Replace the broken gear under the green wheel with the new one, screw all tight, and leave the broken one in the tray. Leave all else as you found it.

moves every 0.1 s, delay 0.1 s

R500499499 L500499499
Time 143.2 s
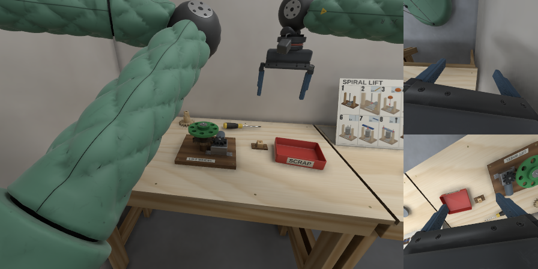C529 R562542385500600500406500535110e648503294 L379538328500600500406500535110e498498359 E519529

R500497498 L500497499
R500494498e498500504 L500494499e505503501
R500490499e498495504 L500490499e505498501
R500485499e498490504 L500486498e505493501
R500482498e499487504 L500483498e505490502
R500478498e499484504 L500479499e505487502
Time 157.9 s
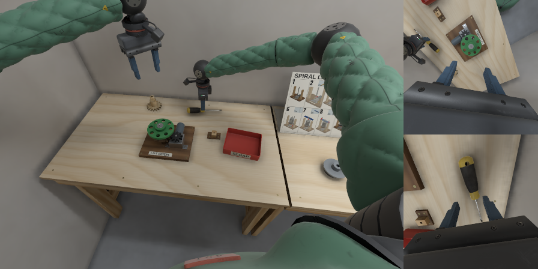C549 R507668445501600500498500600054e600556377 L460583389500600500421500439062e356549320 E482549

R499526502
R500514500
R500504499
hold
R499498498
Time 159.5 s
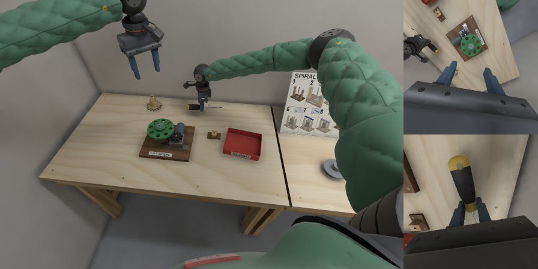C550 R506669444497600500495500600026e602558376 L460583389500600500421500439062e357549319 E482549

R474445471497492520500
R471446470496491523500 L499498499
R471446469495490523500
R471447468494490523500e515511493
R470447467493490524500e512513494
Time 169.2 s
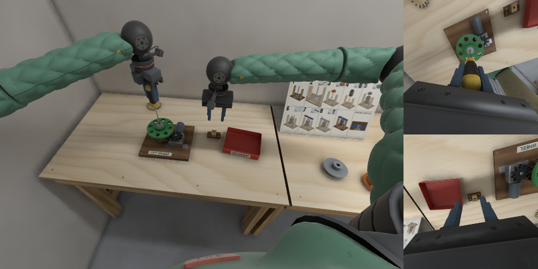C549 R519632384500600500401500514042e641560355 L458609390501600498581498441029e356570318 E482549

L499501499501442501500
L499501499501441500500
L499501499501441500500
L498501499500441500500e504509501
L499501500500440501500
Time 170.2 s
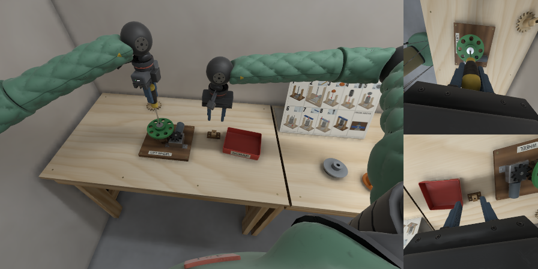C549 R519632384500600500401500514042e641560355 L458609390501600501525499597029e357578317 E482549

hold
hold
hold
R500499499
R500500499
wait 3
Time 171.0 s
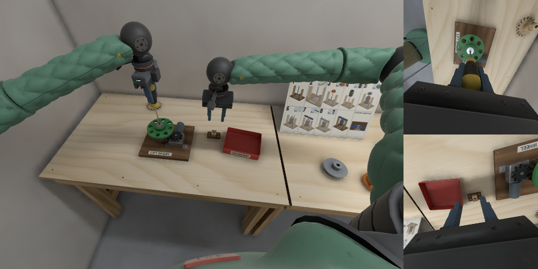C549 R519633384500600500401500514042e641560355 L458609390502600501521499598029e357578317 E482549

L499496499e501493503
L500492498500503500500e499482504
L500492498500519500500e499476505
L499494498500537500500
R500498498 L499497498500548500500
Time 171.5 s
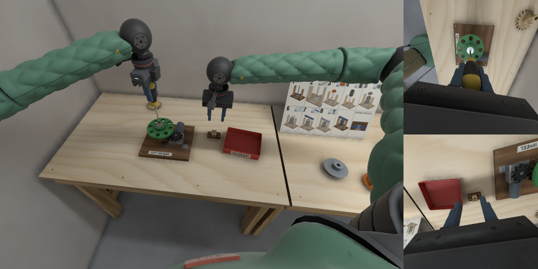C549 R519632384500600500401500514042e641560355 L458607390501600501538499592029e356572317 E482549

L499498498500553500500
L500498498500556500500
L500498499500557500500
L500498499500558500500
L499499498500557500500
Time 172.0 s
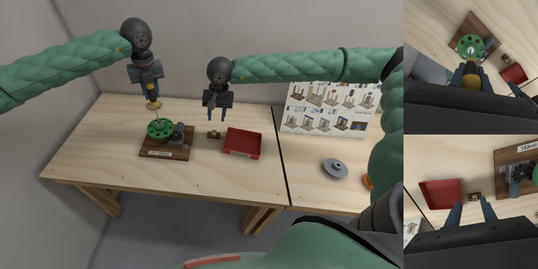C549 R519632384500600500401500514042e641560355 L458607390501600499598499521029e355568318 E482549

L499499498500555499500
L499498498500556499500
L499498498500557499500
L499498498500557500500
L499498499500558500500
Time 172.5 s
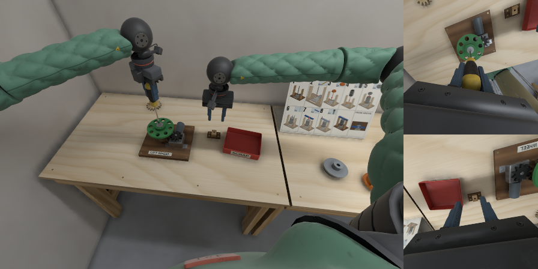C549 R519632384500600500401500514042e641560355 L458607389500600498571498429029e355565318 E482549

L499498499500560500500
L499498499500559500500
L499498498500559500500
L499498498500559499500e503495503
L499499499500559499500
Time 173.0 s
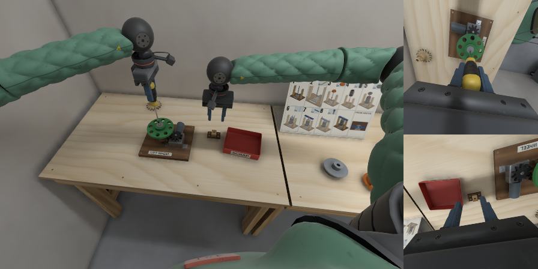C549 R519632384500600500401500514042e641560355 L458607389498600499473498404029e355562318 E482549

L500498499500558500500
L500498499500558500500
L500498499500557500500
L499499499500557500500
L499498498500557500500
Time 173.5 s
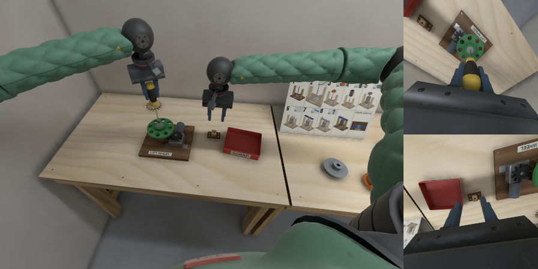C549 R519632384500600500401500514042e641560355 L458607390498600500403498474029e355560318 E482549

L499499498500553499500
L500502498500537499500
L500506499
L500505499500498500500
L499501499500489500500
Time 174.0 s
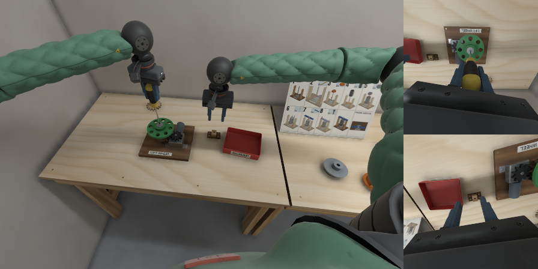C549 R519632384500600500401500514042e641560355 L458609390500600501406499534029e354560318 E482549

L499500498500472500500
L499500498500454500500
L499500498500443501500
L499500498500442501500
L499500498500440501500e505504504
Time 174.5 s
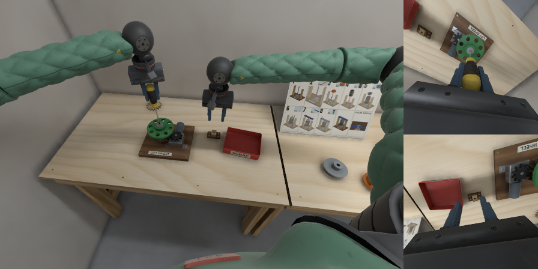C549 R519632384500600500401500514042e641560355 L458609390499600500405499469029e354561318 E482549

L499500498500440500500
L499500498500441500500
L499500498500442501500
L499500498500441501500
L499500498500441501500
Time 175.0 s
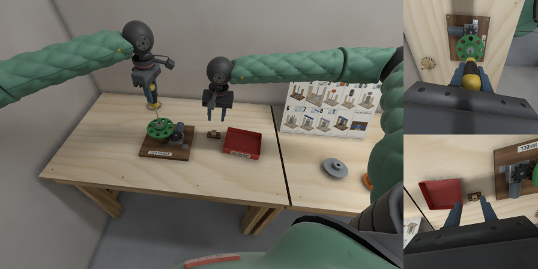C549 R519632384500600500401500514042e641560355 L458609390499600499479499402029e355563318 E482549

L499500498500442501500
L499500498500441501500
L499500498500441500500
L499500498500441500500
L499500498500441500500
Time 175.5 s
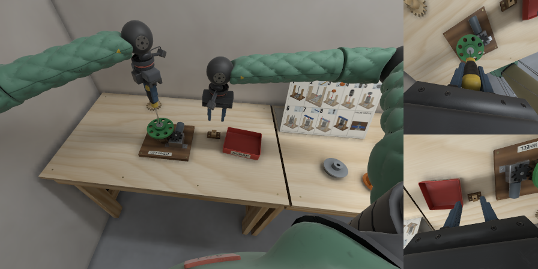C549 R519632384500600500401500514042e641560355 L458609390501600499573498431029e355566318 E482549

L499500499500441501500
L499500499499441501500
L499500499500441501500
L499500498500442500500
L499500498500441500500e504506502
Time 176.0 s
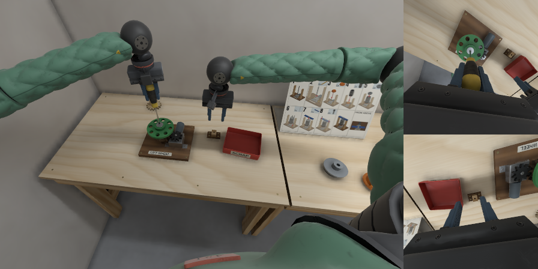C549 R519632384500600500401500514042e641560355 L458609390502600499596499527029e355570317 E482549

L499500498500441500500
L499500499500440500500
L499500499500443500500
L499500499499459500500
L499500499500481500500
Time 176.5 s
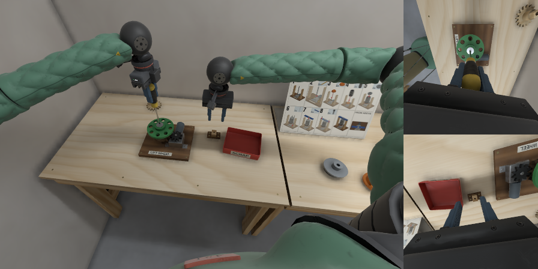C549 R519632384500600500401500514042e641560355 L458609390502600501529499596029e355573317 E482549

hold
hold
L500496498
L500492498500504500500
L500492498500522500500
L499495498500543500500
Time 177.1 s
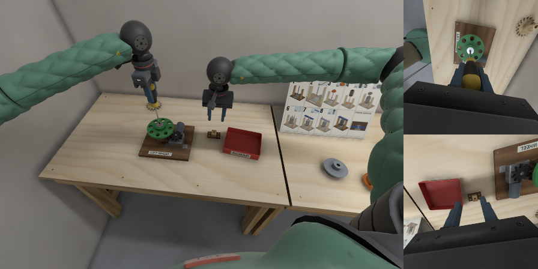C549 R519632384500600500401500514042e641560355 L458608390502600501523499597029e356573317 E482549

L499498498500555500500
L499497499500556500500
L500498498500556500500
L500498498500557500500
L499499498500557500500
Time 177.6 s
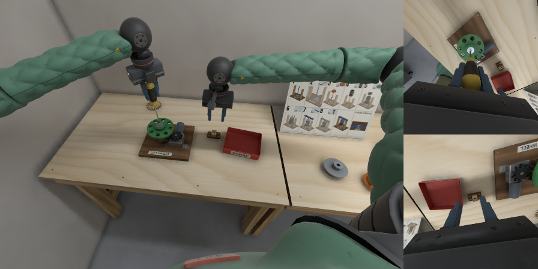C549 R519632384500600500401500514042e641560355 L458607390501600499589499545029e356570318 E482549

L499498499501556499500
L499498498500556499500
L499498498500559500500
L499498498500559500500
L499498499500559500500
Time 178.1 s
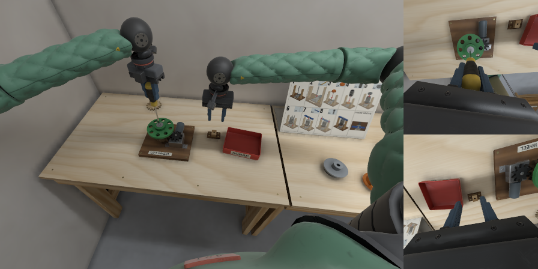C549 R519632384500600500401500514042e641560355 L458607389500600498585499447029e355567318 E482549

L499498499500558500500
L500498499500560499500
L500498498500559499500
L499498498500559500500
L499498499500560500500
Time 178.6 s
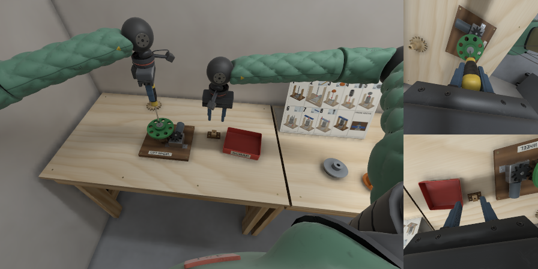C549 R519632384500600500401500514042e641560355 L458607389499600499497499400029e355564318 E482549

L499499499500559500500
L499499499500559500500
L499498498500559500500
L500498499500558500500
L500498499500556500500
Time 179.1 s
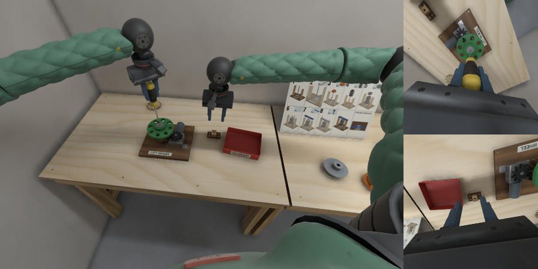C549 R519632384500600500401500514042e641560355 L458607390498600500412499453029e355561318 E482549

L500498499500556500500
L499499498500548500500
L499504498500527500500e501501501
L499506499500507499500
L500504499500494500500
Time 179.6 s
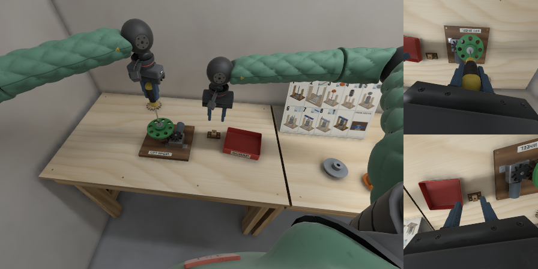C549 R519632384500600500401500514042e641560355 L458608390499600501406499534029e354560318 E482549

L499501499500482500500
L499500498500464500500
L499500498500449500500
L499500498500442501500
L499500498500441500500
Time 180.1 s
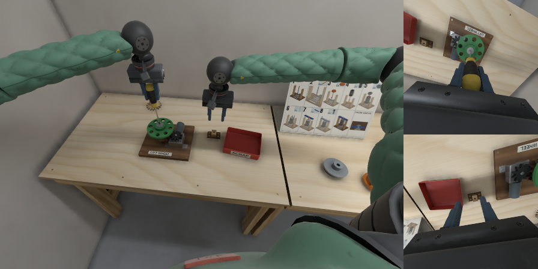C549 R519632384500600500401500514042e641560355 L458609390499600501400499491029e354561318 E482549

L499500498500441500500
L499500498500442501500
L499500498500441501500
L499500498500441501500
L499500498500440501500
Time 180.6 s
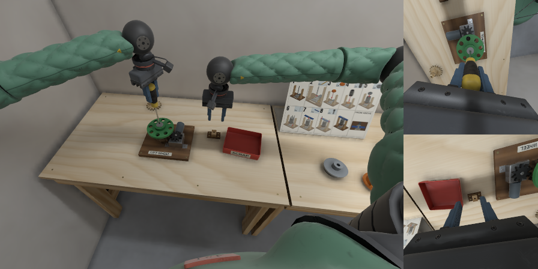C549 R519632384500600500401500514042e641560355 L458609390499600499456499410029e355564318 E482549

L499500498500440501500
L499500498500442500500
L499500498500440500500
L499500498500440501500
L499500498500441501500
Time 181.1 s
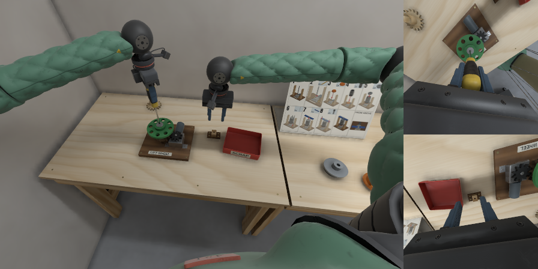C549 R519632384500600500401500514042e641560355 L458609390500600499555499417029e355567318 E482549

L499500498500441501500e504506502
L499500498500442500500
L499500499500442500500
L499500499499441500500
L499500499499441500500
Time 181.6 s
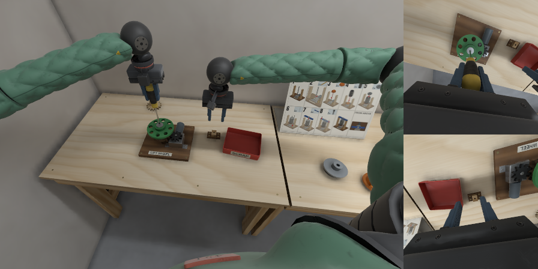C549 R519633384500600500401500514042e641560355 L458609390502600499600498504029e355571317 E482549

L500500498500442500500
L500500498500441501500
L499500498500441500500
L499500499500449500500
L499500499500468500500
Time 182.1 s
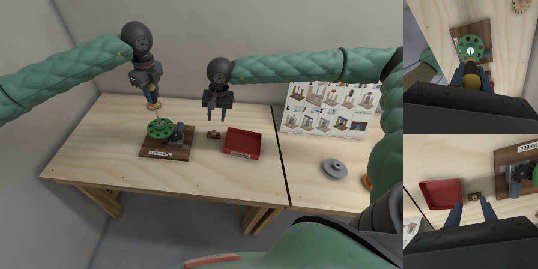C549 R519633384500600500401500514042e641560355 L458609390501600501547499588029e356575317 E482549

hold
hold
L499496498
L499492498500504500500
L499491498500522500500
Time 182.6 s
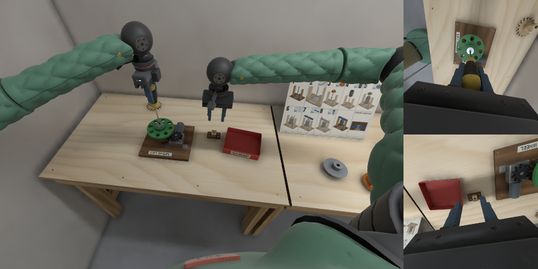C549 R519633384500600500401500514042e641560355 L458609390501600501521499598029e357576317 E482549

L499495499500542500500
L499498498500554500500
L499498498500557500500
L499498498500556500500
L499498499500556499500
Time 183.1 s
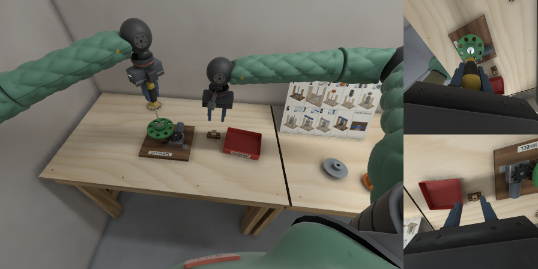C549 R519633384500600500401500514042e641560355 L458607389501600500579499561029e356573317 E482549

L500498499500557499500
L500498498500557500500
L500499498500556500500
L499499498500557500500
L499498498500559500500
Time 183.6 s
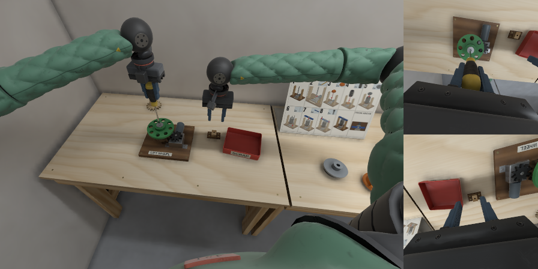C549 R519633384500600500401500514042e641560355 L458607389500600498594499466029e356569318 E482549

L499497498500560500500
L499498499500559500500
L499499499500560499500
L499498499500560499500
L499498498500560500500
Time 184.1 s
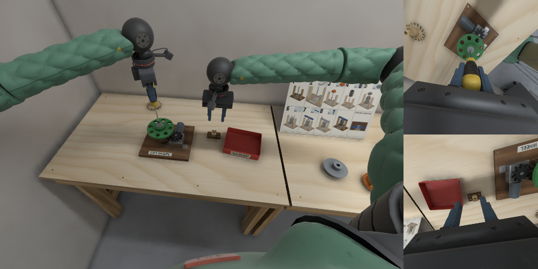C549 R519633384500600500401500514042e641560355 L458607390499600499518499402029e356566318 E482549

L500498498500558500500
L500498499500560500500
L499498499500559500500
L499498499500559500500
L499499498500557500500
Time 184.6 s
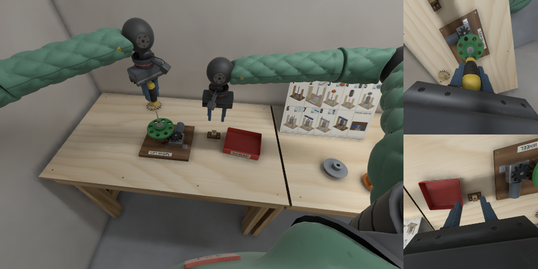C549 R519633384500600500401500514042e641560355 L458607390498600500423499436029e355563318 E482549

L500498499500556500500
L500498499500556500500
L500500499500548500500
L499504498500528500500
L499506498500508500500
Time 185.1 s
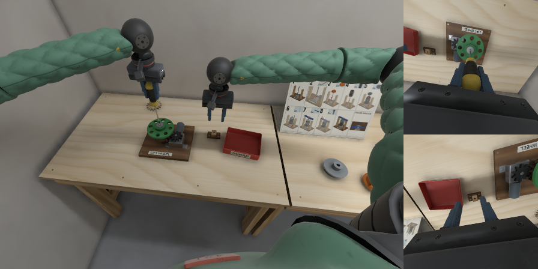C549 R519633384500600500401500514042e641560355 L458607390499600501404499527029e354561318 E482549

L499503499500494500500
L499500499500482500500
L499500499500464500500
L499500498500449500500
L499500498500441500500e504505503
